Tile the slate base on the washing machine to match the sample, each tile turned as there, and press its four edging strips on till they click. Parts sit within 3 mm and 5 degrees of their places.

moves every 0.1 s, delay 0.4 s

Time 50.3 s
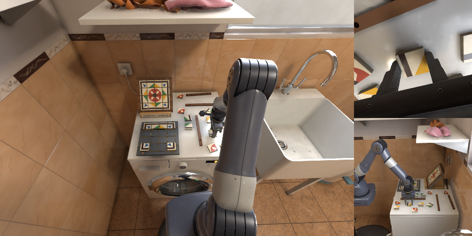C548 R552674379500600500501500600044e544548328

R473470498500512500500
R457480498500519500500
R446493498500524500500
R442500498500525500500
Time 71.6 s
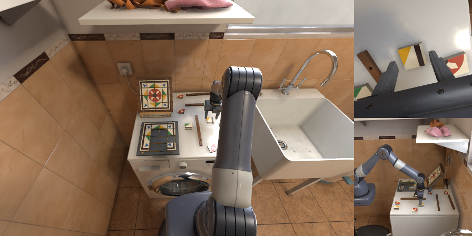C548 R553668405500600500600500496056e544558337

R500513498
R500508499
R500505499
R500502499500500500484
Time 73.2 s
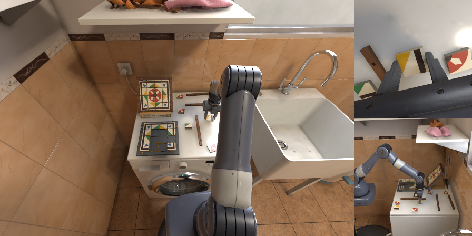C548 R549665402500600500600500496044e543557336

R450499467500498500500
R450499467500498500500
R450499468499498501500
R450499468499498501500
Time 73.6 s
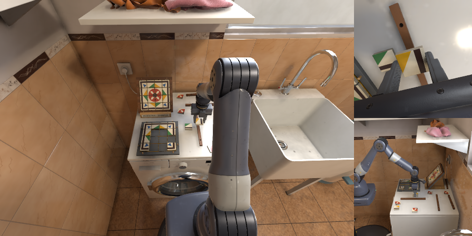C548 R529662390500600500600500499044e533547328

R453499469500498501500
R457501472500498501500
R471506481
R486510490
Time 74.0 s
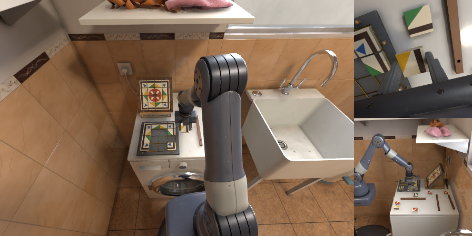C548 R507662376501600500600499502044e522542321

R496508496
hold
hold
R501499500
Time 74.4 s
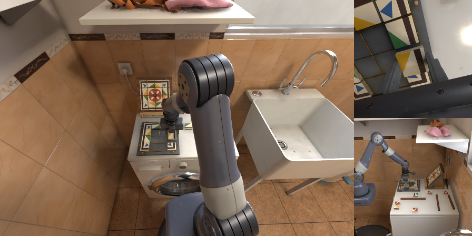C548 R492664366500600500600500504044e514540316

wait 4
R502499500
hold
hold
hold
R500504499
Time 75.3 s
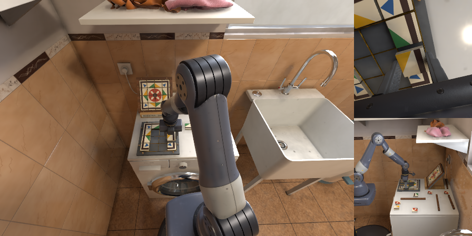C548 R491665366500600500600500504044e513541317

R500509499
R501509499
R501505499
R501502500
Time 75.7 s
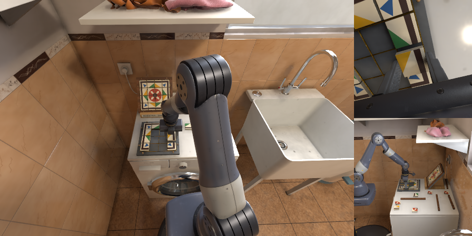C548 R491665366500600500600500504044e513541317

R501501500500500500510
R501501500500500500509
hold
hold
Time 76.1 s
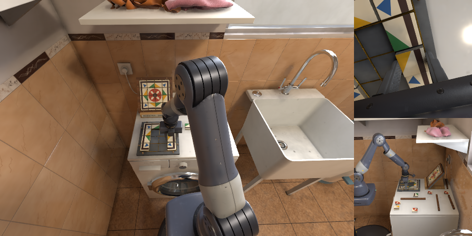C548 R491669366500600500600500504044e512543319

R500498499
R501491499
R505484498
R523484496500499500500
R541488493500498500503
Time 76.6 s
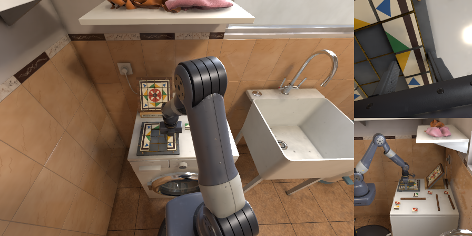C548 R491669366500600500600500504053e512543319

R552493491500497500500
R557497490500497500500
R558500490500497499500
R558500490500497499503
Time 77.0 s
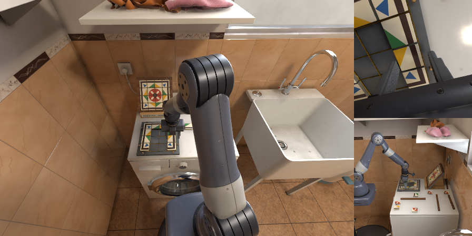C548 R495664365500600500600500504053e515540316

R558499490500497500500
R559499490500498500500
R558500490500498499500
R558500490500497499500
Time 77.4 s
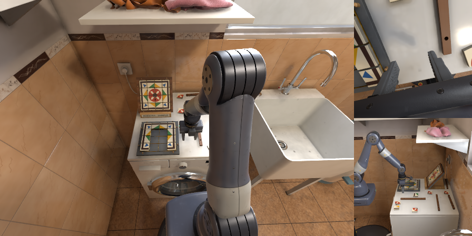C548 R519663362500600500600500509056e527536313

R557501491500497499500
R551504492500497499500
R534509495
R516513498
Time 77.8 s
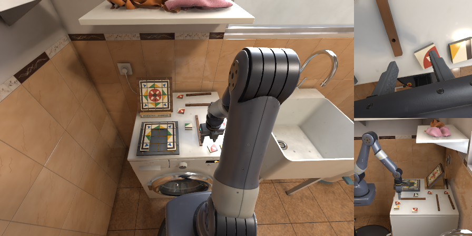C548 R544663358499600500599501512056e539534310

R505510499
hold
hold
hold
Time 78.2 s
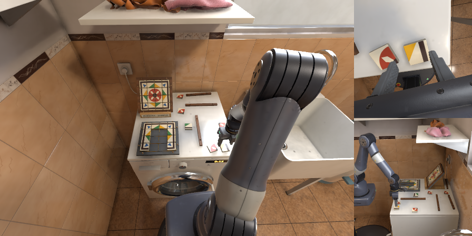C548 R564665355499600500599501516056e549536310

hold
hold
hold
R499500500
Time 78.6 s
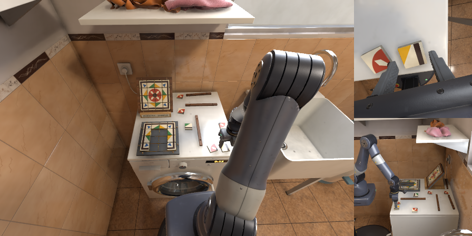C548 R565667355500600500599500516056e551537312

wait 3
R501507500
R501515500
R501514500
R500509500
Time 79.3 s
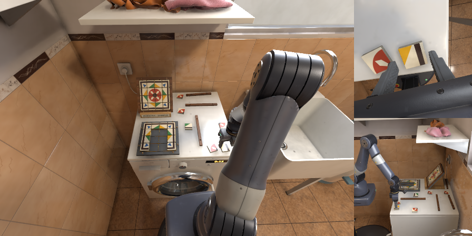C548 R565667355500600500599500516056e550537312

R500505499
R500502499501499500484
hold
R500499499500500500500
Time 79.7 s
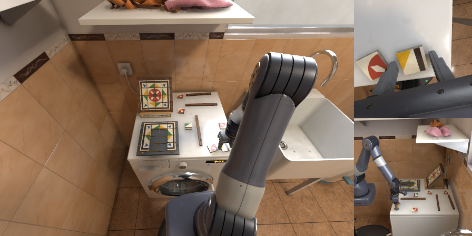C548 R565672355500600500599500516056e552540316

hold
R500499500
R500492500500500500495
R498483500500501500500
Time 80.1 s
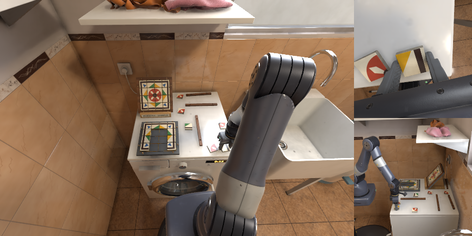C548 R565673355500600500599500517044e552540317

R486474499500507500500
R472471499500514500500
R457481499500521500500
R447494499500526500500
R441499499500529501500
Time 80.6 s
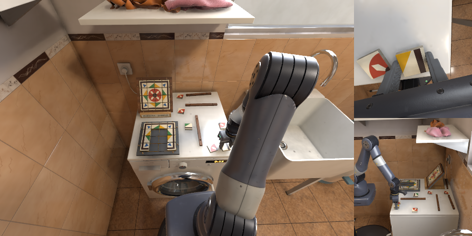C548 R565670355500600500599500516044e551538314

R440500499500530501500
R441500498500530501500
R441500498500530501500
R441500499501529501500
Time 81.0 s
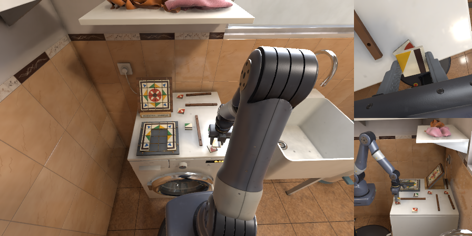C548 R548662355501600500599499487044e541533308

R440500499500530501500
R440500500500530501500
R441500499500530501500
R442500499500529501500
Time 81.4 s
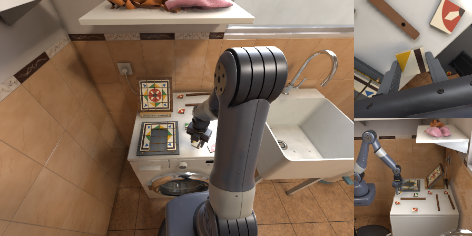C548 R522662354501600500584499445044e529533307

R441500499500529501500
R443500499500529501500
R449501499501526501500
R465506500501518501500
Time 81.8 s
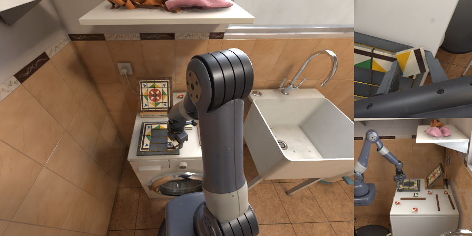C548 R496662353501600500552499414044e516535308

R483511500500509501500
R495508500
R499502500500501500500
hold
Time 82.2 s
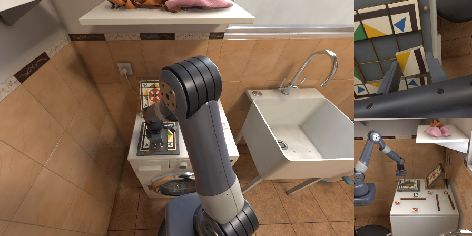C548 R472662353501600500512500401044e504539308

hold
hold
hold
R502500500
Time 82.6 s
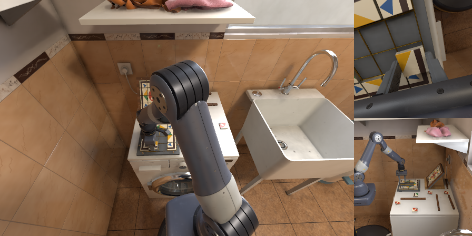C548 R467665353500600500504500400044e501541310

hold
R502499499
hold
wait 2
R501503500
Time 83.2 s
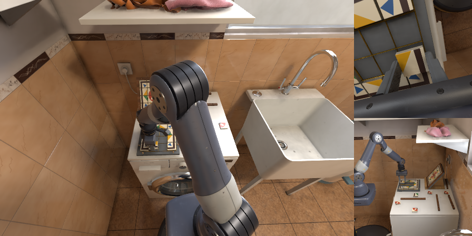C548 R467665353500600500504500400044e501541310

R501507500
R501508500
R501505499
R501503499
R501502499500500500510
R501500500500500500509
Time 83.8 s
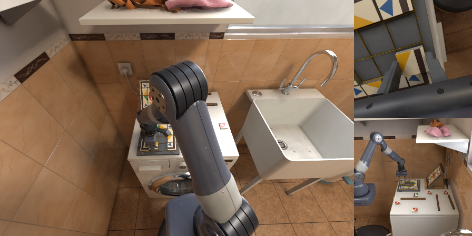C548 R467667353501600500504500400044e500542311

hold
hold
R501498499
R501492500
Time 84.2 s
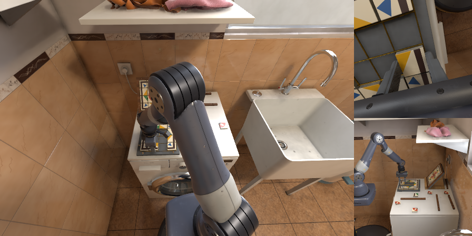C548 R467669353501600500504500400045e499543312

R505485502
R519484513
R534488525500501501503
R543494533
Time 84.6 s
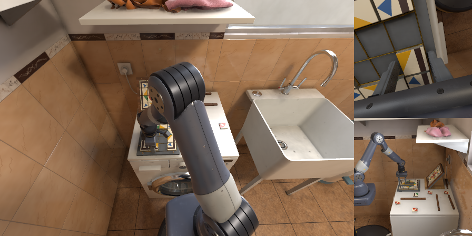C548 R467669353501600500504500400053e499543312

R547497536500501500500
R548499536
R548500535500501499500
R547500535
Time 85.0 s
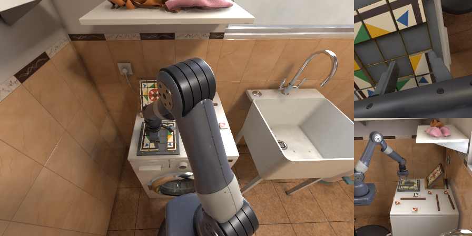C548 R475663359500600500504500400054e505541312

R547500536501501500500
R544503534501501500500
R540506530500501500500
R526511519
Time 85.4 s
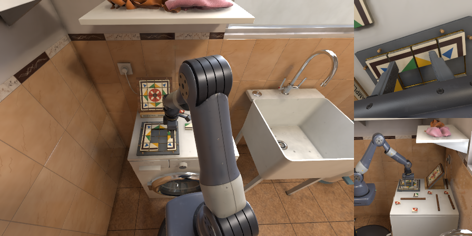C548 R495663374500600500502500400056e515543320

R512514508
R503509501501500499500
R501503500
hold
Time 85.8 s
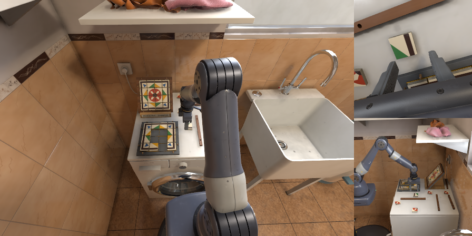C548 R514664389499600500501500400056e524548328

hold
hold
hold
R500499498
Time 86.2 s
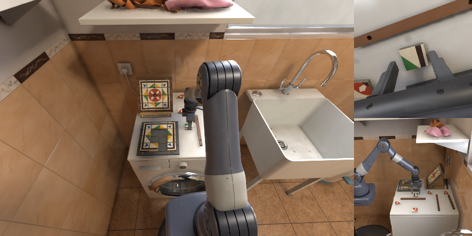C548 R517668392500600500501500400056e526551331

R499499498
hold
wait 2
R501505499500501500500
R501511498500502500500
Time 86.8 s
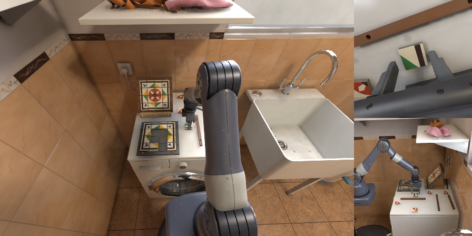C548 R517668391500600500501500400056e525551331

R501512498
R500508499
R500504499
R500502499500500500484
hold
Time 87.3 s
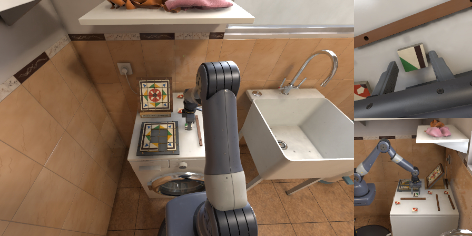C548 R517671391500600500499500400056e525552332

hold
hold
R501498499
R501490499500500500494
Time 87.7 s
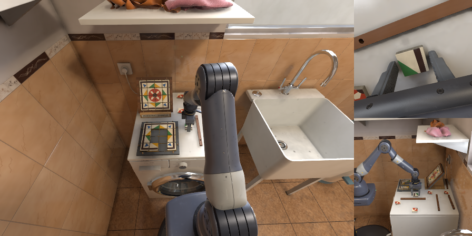C548 R517673391500600500499500400053e525553333

R499480497
R488473486
R475473474500499500500
R464481463500498500500
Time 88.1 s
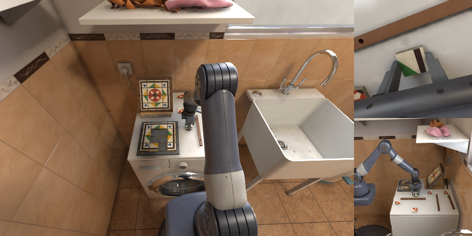C548 R517673391500600500499500400044e525553333

R458493457
R456499454500498501500
R455499454500498501500
R456499455
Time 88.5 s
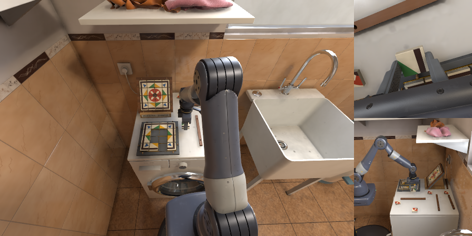C548 R509662384501600500500500400044e523546326

R460501459499499500500
R473506471
R485510484500499501500
R495508494
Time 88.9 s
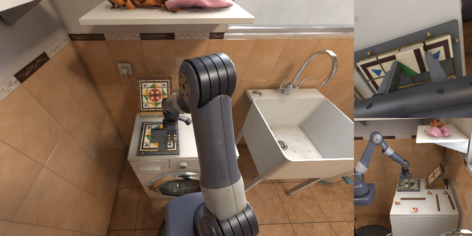C548 R490662364500600501502501400044e514539315

hold
hold
hold
hold
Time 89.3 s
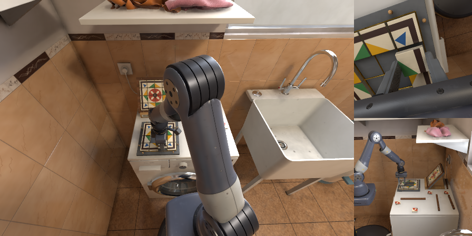C548 R479665354500600500504500400044e507539310

hold
R501499500
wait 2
R501504500
R501509499
R501509499
R501506499
R501503499
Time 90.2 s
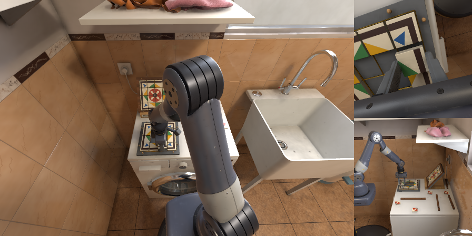C548 R479665354500600500504500400044e507539310

R501501499500501500510
R501500500500501500509
hold
hold
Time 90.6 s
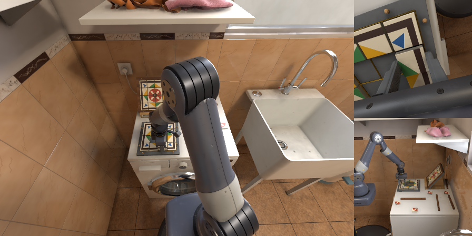C548 R479669354500600500504500400044e506541312

R501498499
R502490499500499500500
R506483499500495500500
R525484500500481500500
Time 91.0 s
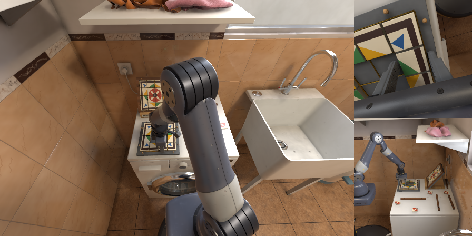C548 R479669354500600500503500400053e505541313

R546490500500465500503
R558495500500456500500
R562498500500452500500
R563499500500450500500
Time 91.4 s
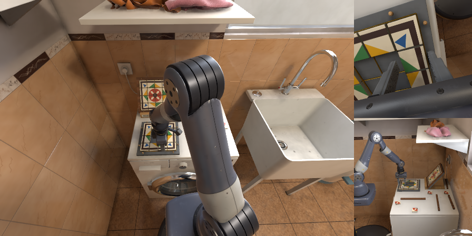C548 R482664354500600500510500400053e507539310

R563500500500451499500
R563500500500451499500
R562500500500452499500
R561500500500453499500
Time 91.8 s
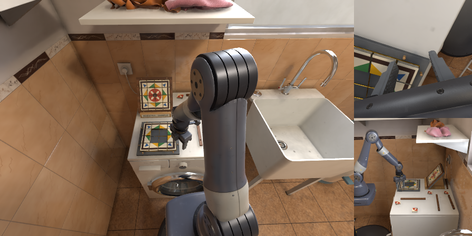C548 R506663354499600500569500427056e520534308

R558501500500455499500
R541506500500468499500
R522511500500483499500
R508510500500493499500
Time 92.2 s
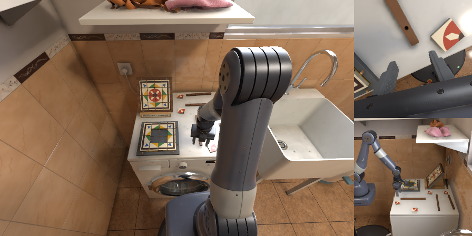C548 R533663354499600500600501491056e532533308

hold
hold
hold
hold
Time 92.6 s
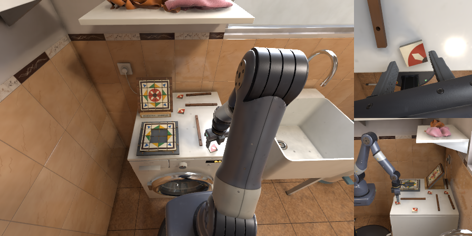C548 R548666354500600500595500531056e541535311

R500507500
R500515500
R500515500
R501509499
R501504499
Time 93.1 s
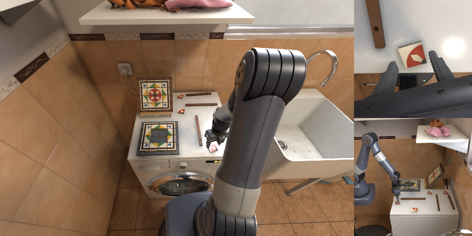C548 R548666355500600500595500531056e541535312

R500502499500499500484
hold
hold
hold
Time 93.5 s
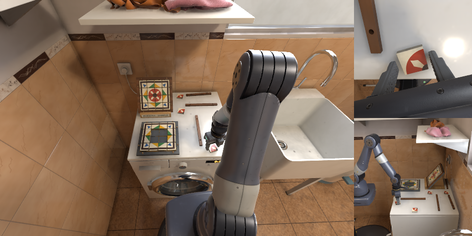C548 R548672355500600500595500531056e542538316

R501498500
R501492500501501500495
R498483500
R487474502500501500500
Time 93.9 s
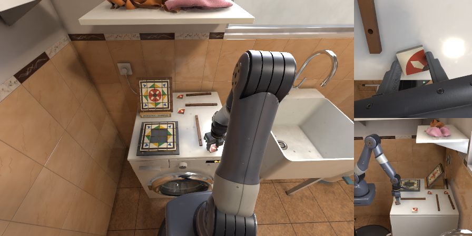C548 R548673355500600500595500532044e542538317

R474471507499502500500
R459480512500504500500
R448493515500505501500
R444499515500506501500
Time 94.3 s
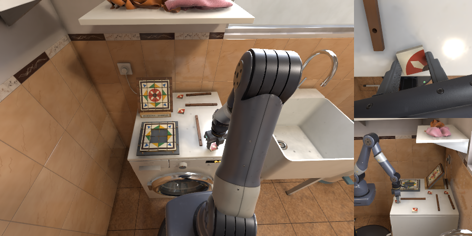C548 R547668355500600500595500531044e541536314

R444500516500506501500
R444500516500506501500
R444500516500506501500
R444500516500505501500
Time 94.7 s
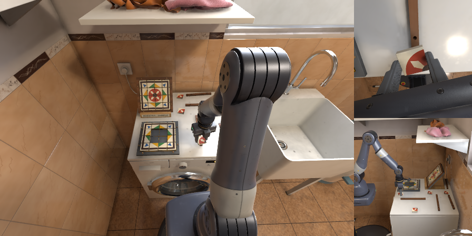C548 R528661360501600500597499525044e533534309

R444500516500505501500
R444500516500506501500
R444500516501506501500
R447500515501505501500
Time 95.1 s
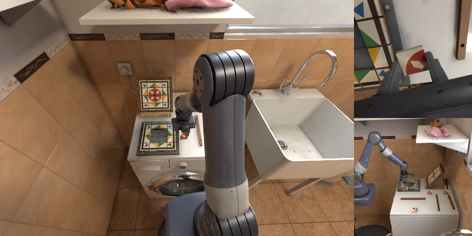C548 R503661367501600500599499516044e521537314

R452501513500505500500
R468506509
R483510505500502501500
R496507501
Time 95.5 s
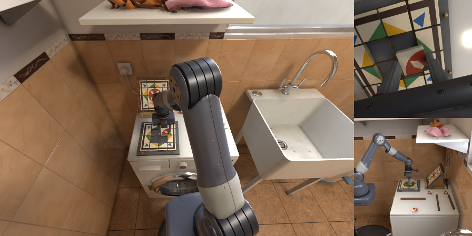C548 R479661374500600500600500508044e509543318

R500501500
hold
hold
R501503499
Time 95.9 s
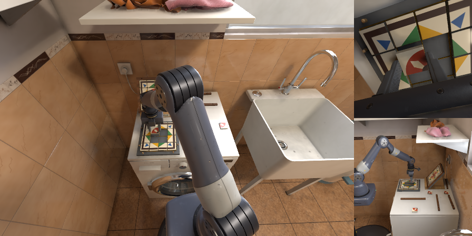C548 R467664377500600499600500503044e501550322

R501506499500499500500
R501506499
R501504499
R501503499
R501501499501500500510
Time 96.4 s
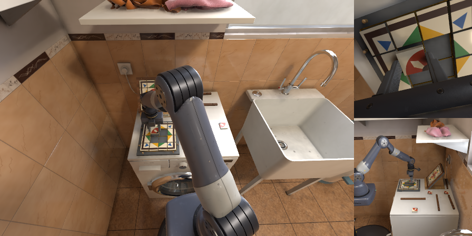C548 R466664377500600500600500504044e501551322

R501500499501500500509
R501499499500500500500
hold
R501498500
